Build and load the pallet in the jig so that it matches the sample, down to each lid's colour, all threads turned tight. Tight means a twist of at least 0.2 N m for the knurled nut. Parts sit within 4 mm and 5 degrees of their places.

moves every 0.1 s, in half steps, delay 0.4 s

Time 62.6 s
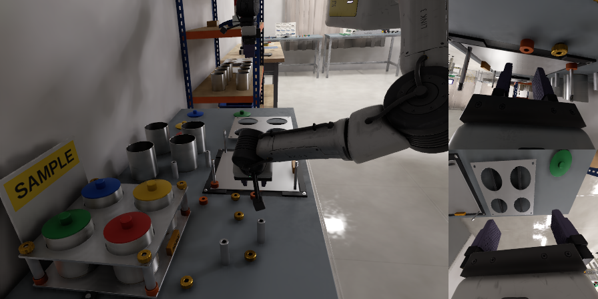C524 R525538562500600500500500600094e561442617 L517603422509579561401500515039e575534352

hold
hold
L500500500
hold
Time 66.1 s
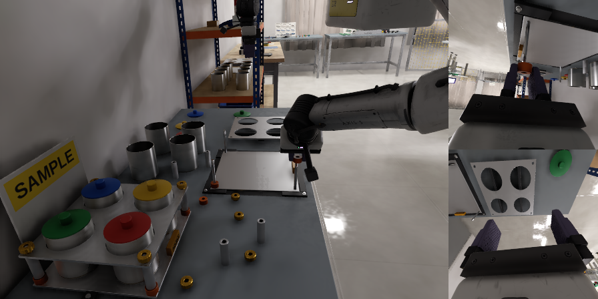C524 R525538562500600500500500600094e561442617 L546586424509579561401500515023e590518337

L500512504
L502514500
L502516500
L500526500e496508504
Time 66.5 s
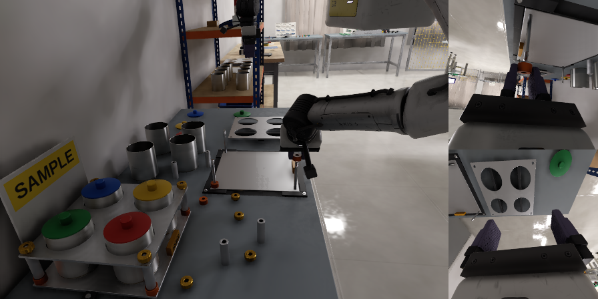C524 R525538562500600500500500600094e561442617 L547587429509579561401500515023e590522340

L500534500
L500524500
hold
hold
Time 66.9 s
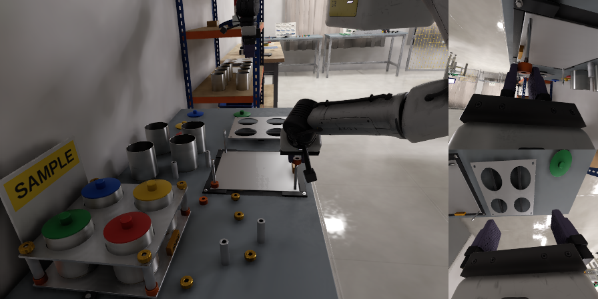C524 R525538562500600500500500600094e561442617 L547590429509579561401500515023e590524341

L500500500
L500502500
L500514500
L500532500
L500554500
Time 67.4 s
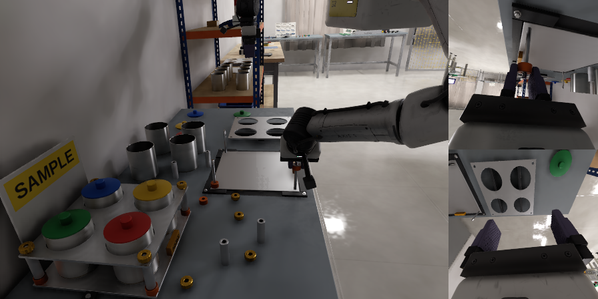C524 R525538562500600500500500600094e561442617 L547594429509579561401500515023e590526342

L500566502
L500560500
L500544500
L500526500
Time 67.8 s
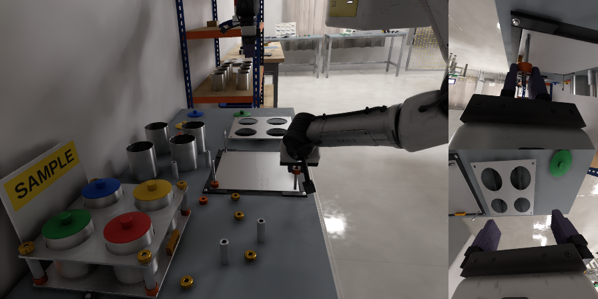C524 R525538562500600500500500600094e561442617 L547599429509579561401500515023e590527343

L500516500500500500511
hold
hold
hold
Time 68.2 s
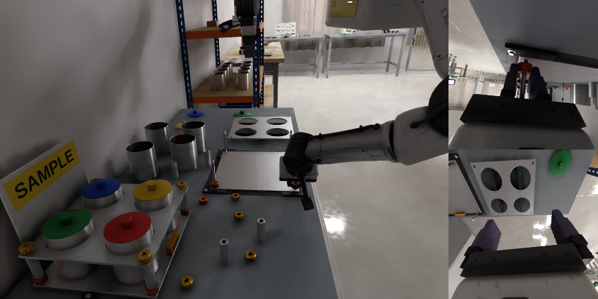C524 R525538562500600500500500600094e561442617 L547610429509579561401500515023e590533347

hold
hold
L500486500
L500470500
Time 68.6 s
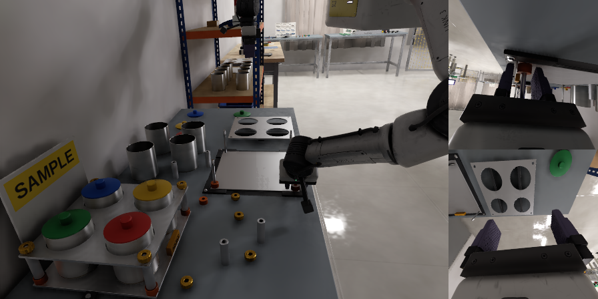C524 R525538562500600500500500600094e561442617 L547611429509579561401500515034e590534348

L500442498
L500416498500500500505
L500396500
L498392500500502500500
L486412499500516500500
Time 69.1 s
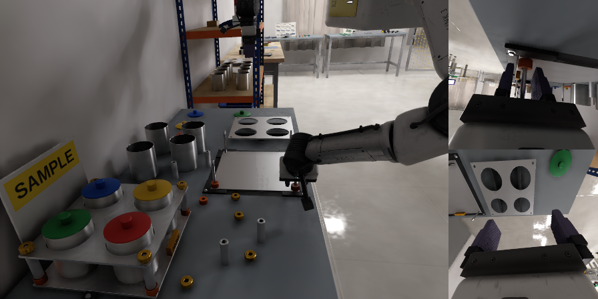C524 R525538562500600500500500600094e561442617 L547607429509579561401500515034e590531346

L467442495500536500500
L439478490500566500500
L418502486500594498500
L402514482502610498500
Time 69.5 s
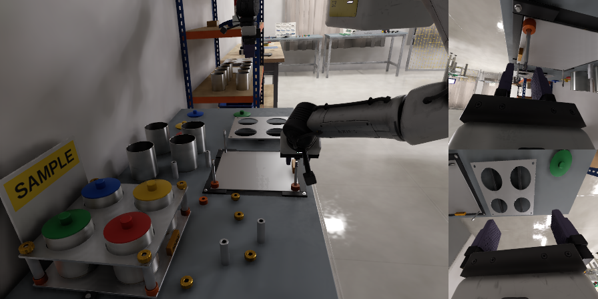C524 R525538562500600500500500600094e561442617 L547589429509579561401500516034e589523340

L395516478502614500500
L395516476500616500500
L393516475498616500500e361492600
L389516477498616500500e357456595
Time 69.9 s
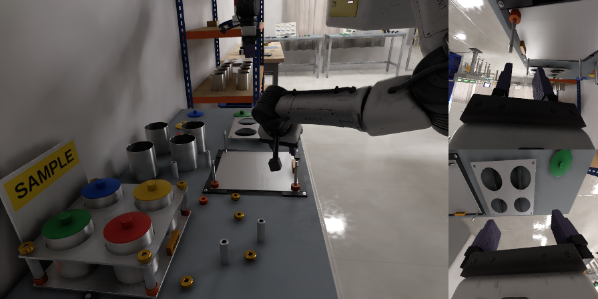C524 R525538562500600500500500600094e561442617 L536582426534579551417500555039e575526345

L385518473498616500500e363432594
L382522470498616502500e387436596
L385530471498610502500e419460597
L407550479498588502500
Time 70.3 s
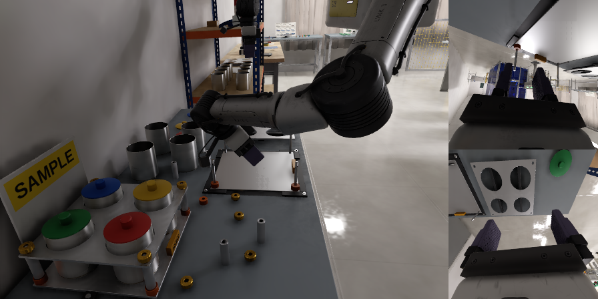C524 R525538562500600500500500600094e561442617 L512586421561579505493499600039e539527369

L436566486498562502500
L467562493498534502500
L488546497498516502500
L496524500
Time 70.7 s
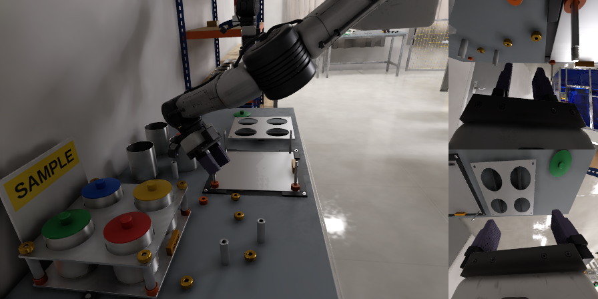C524 R525538562500600500500500600094e561442617 L491590416550579464559499580039e523518384

L500510500
hold
hold
hold
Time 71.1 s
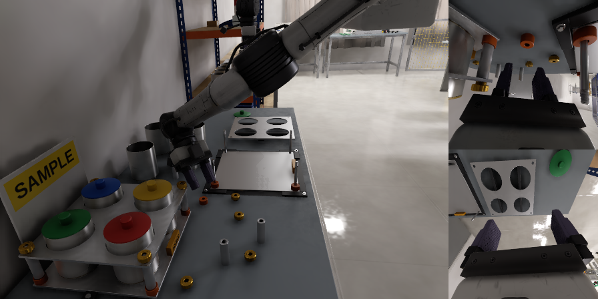C524 R525538562500600500500500600094e561442617 L482601415537579450580500560039e521521396

L500510500
L500520500
L500534500
L500544500
L500540500
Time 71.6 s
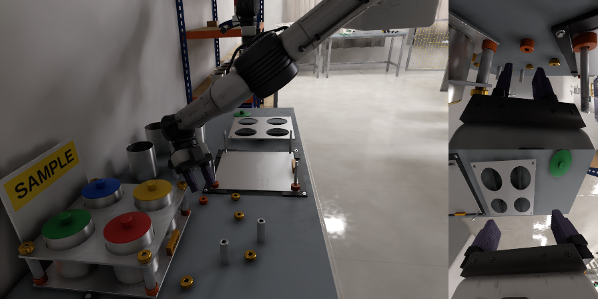C524 R525538562500600500500500600094e561442617 L482602415536579450581501559039e521522396

L500528502
L500512500500500500500
hold
hold
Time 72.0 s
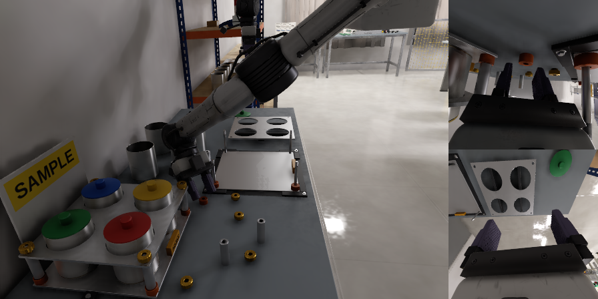C524 R525538562500600500500500600094e561442617 L482611414536579450581500559039e522526403

hold
L498500500500500500476
hold
L500500500
hold
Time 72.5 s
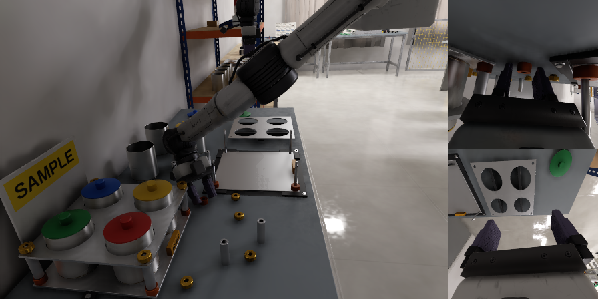C524 R525538562500600500500500600094e561442617 L482612414536579450581500559039e523527405

hold
hold
hold
hold
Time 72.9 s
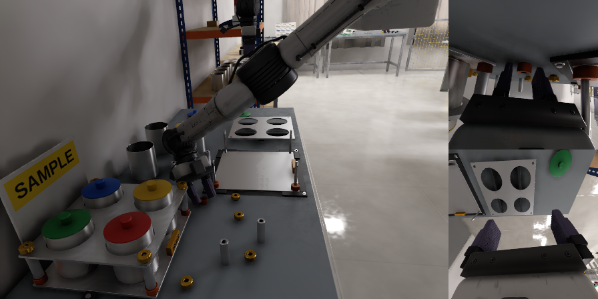C524 R525538562500600500500500600094e561442617 L482612415536579450581500559033e523527405

L500498500500500500492
L500490500
L500474500
L500446500
L504422504500498500500e486456441
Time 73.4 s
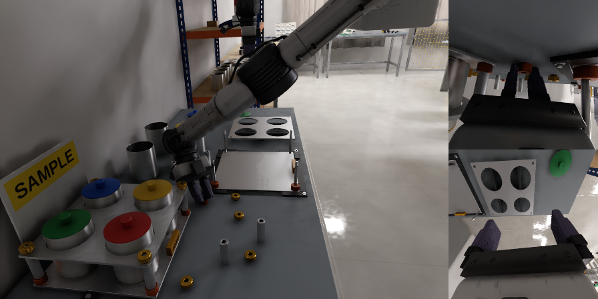C524 R525538562500600500500500600094e561442617 L482612414536579450581500559022e523527405

L516400517500492500500
L534392535502488498500
L558404558502482498500e492456457
L578428575500476498500e480450482
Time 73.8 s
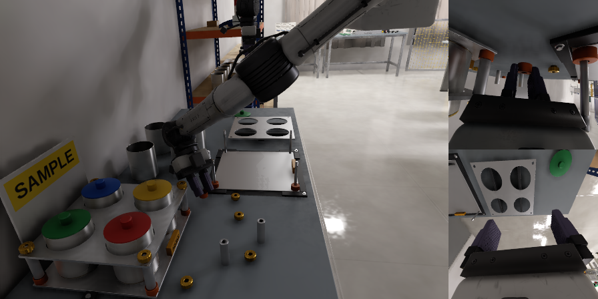C524 R525538562500600500500500600094e561442617 L483602415536579450581501559022e521522396

L591456589500470498500e476458504
L596480597500468498500e488490517
L601496600500466498500e500522524
L603502602500466498500e509538527
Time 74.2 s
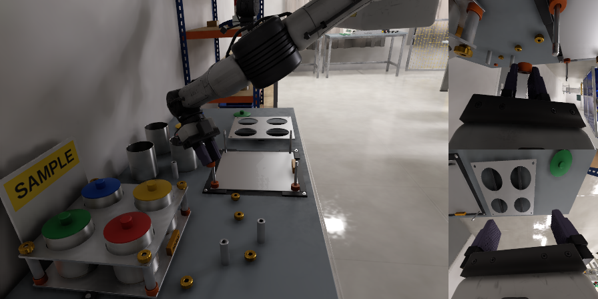C524 R525538562500600500500500600094e561442617 L491585423540580454575500566022e520515387

L601504602502468498500e511542531
L599504601502468498500e514542535
L599502603502466498500e514544539
L601502602500466500500
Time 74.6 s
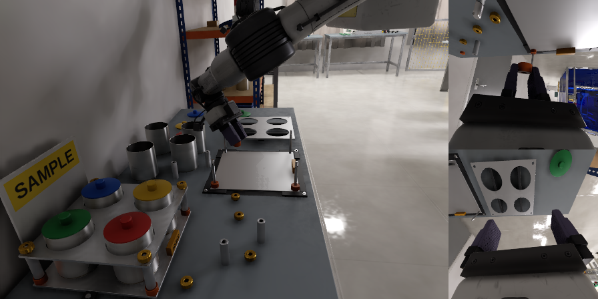C524 R525538562500600500500500600094e561442617 L511581443549579464558501581022e517512389

L599504601500468500500
L594504595502470500500
L581506582502474498500
L563510564502480498500
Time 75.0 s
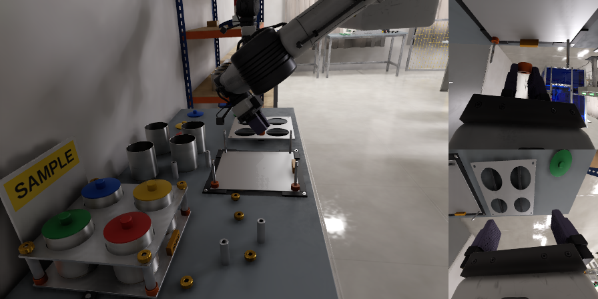C524 R525538562500600500500500600094e561442617 L531581463557579476538500592022e520520396

L536518539500486500500e524532524
L516522519
L507516505
hold
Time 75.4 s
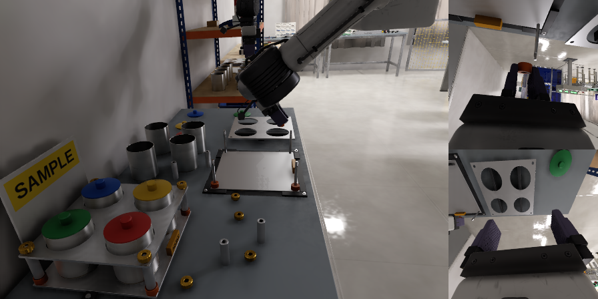C524 R525538562500600500500500600094e561442617 L549582481560579488519500598022e524529406

hold
hold
hold
hold
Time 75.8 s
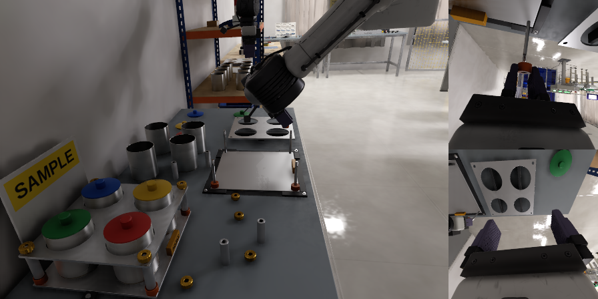C524 R525538562500600500500500600094e561442617 L553586485561579491515500599022e527534409

hold
L508502499
L518504496
L526506495
L524508496
L514510499
L506512499
L500514500
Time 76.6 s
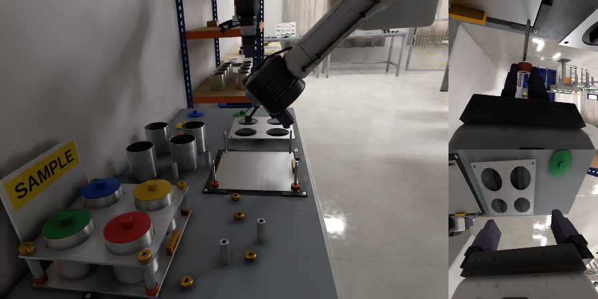C524 R525538562500600500500500600094e561442617 L554586485561579491515500599022e528534409

L500516500
L500524500
L500532500
L500524500
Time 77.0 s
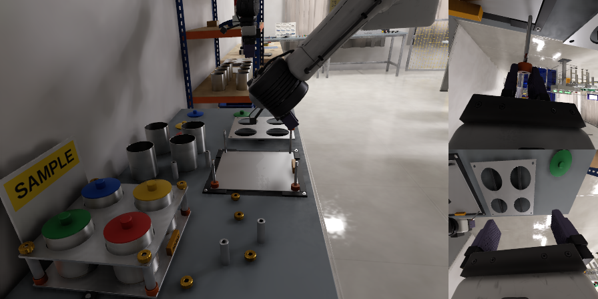C524 R525538562500600500500500600094e561442617 L558588484561579491515500599022e530536409

hold
hold
L500500500
L500504500
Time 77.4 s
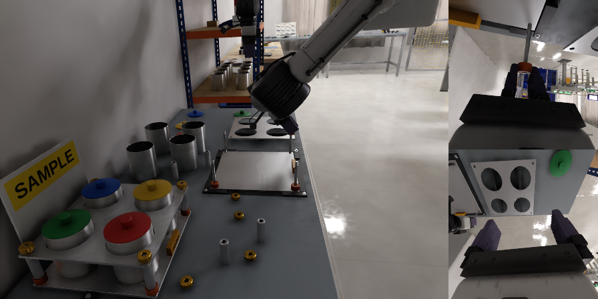C524 R525538562500600500500500600094e561442617 L558593484561579491515500599022e531538409

L500516500
L500532500
L500552500
L500564500
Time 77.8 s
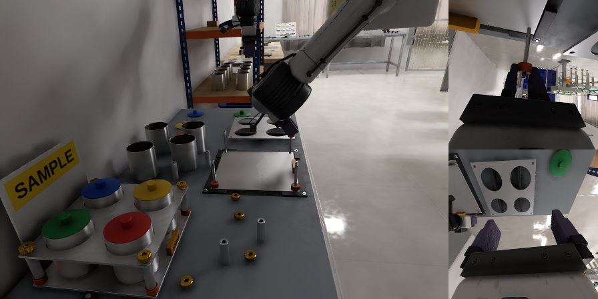C524 R525538562500600500500500600094e561442617 L557594484561579491515500599022e531538409

L500560500
L500544500
L500526500
L500516500500500500512
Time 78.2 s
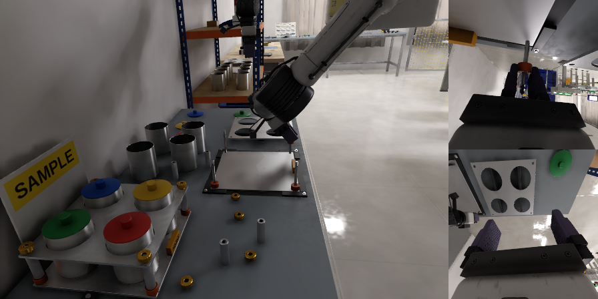C524 R525538562500600500500500600094e561442617 L557602484561579490515500599022e533540411

hold
hold
hold
hold
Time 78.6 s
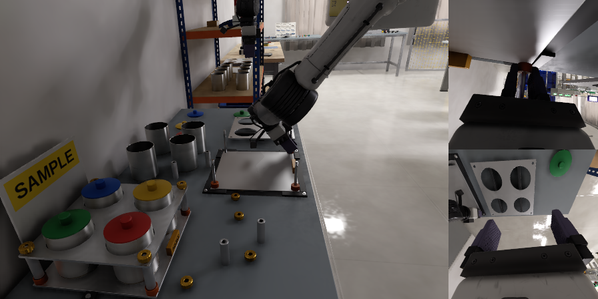C524 R525538562500600500500500600094e561442617 L558611484561579491515500599022e537544413

hold
hold
hold
L500486500
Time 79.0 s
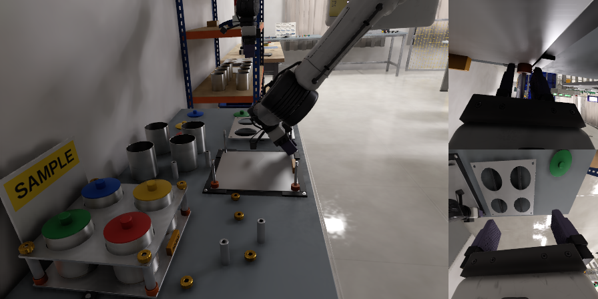C524 R525538562500600500500500600094e561442617 L557611484561579490515500599034e537544414

L500470500
L498442500e476478482
L500414500500500500505e470470479
L498386498e463462476
L499372494e463458474
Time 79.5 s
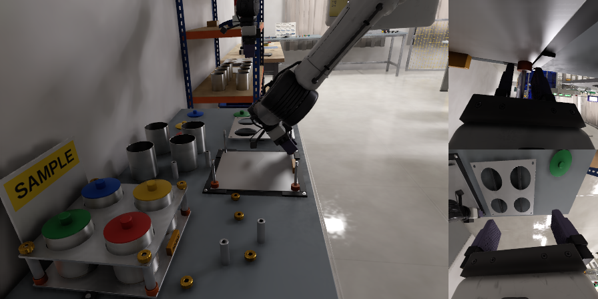C524 R525538562500600500500500600094e561442617 L558608484561579490515500599034e536543413

L495376472
L491394447500502498500
L483438407500504498500
L478478380500506498500
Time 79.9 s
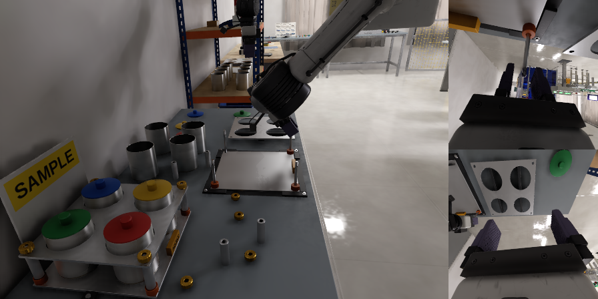C524 R525538562500600500500500600094e561442617 L557587484560579491515500599039e529535408

L476508364500506498500
L476522362500506498500
L474530362498506500500
L474530364498508500500
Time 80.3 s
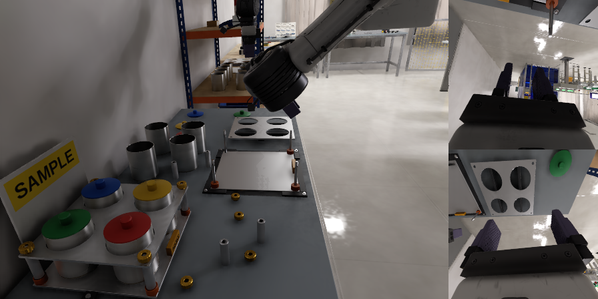C524 R525538562500600500500500600094e561442617 L555572471560579490517500599039e526529397

L474530364498508500500e545456407
L474530362500506500500e548454415
L474530362500506500500e551456423
L474530362500508500500e552460433
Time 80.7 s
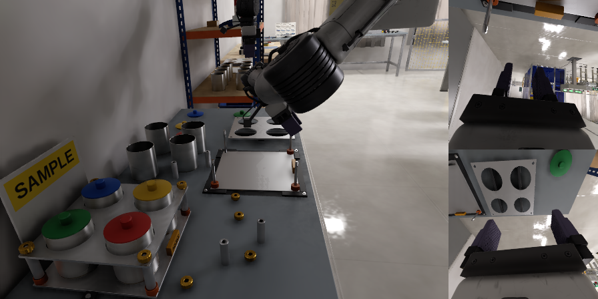C524 R525538562500600500500500600094e561442617 L550577442560579487521500598039e533522372

L474530364498508500500e549462443
L474530364498506500500e545464451
L474530364500506500500
L472530364500506500500
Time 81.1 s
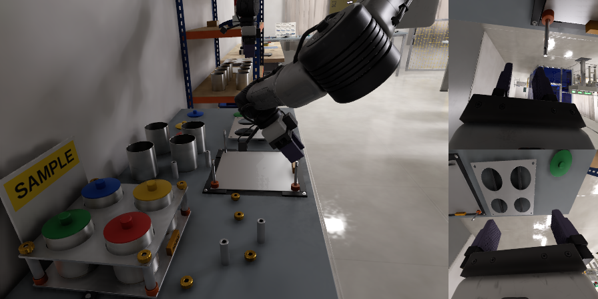C524 R525538562500600500500500600094e561442617 L544583413560579485526499597039e543513354

L474530364498506500500
L474530364498508502500
L472530364500508502500
L472528364500506502500e507492493
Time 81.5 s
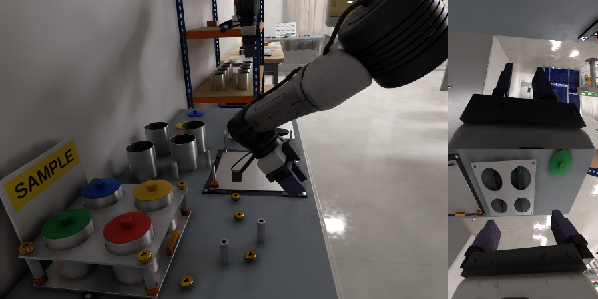C524 R525538562500600500500500600094e561442617 L538590381559579482531499595039e555505342

L472530364500506500500
L473530368498508500500
L476528384
L480522403498506502500
